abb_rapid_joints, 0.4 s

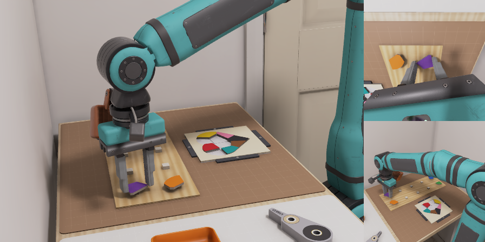R joints 11 -8 119 0 68 86, 544 -91 28, 0 0 -100, 99 -12 0, 39. Camera 895 640 457, -49 -79 -36, -84 54 -5
MoveAbsJ [10.7,-7.8,119.4,0.2,68.5,86.1], vmax, fine, tool0;
g_MoveTo 38.9;

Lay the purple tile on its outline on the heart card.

MoveAbsJ [13.6,-12.0,120.6,0.1,71.3,71.8], vmax, fine, tool0;
g_MoveTo 36.1;
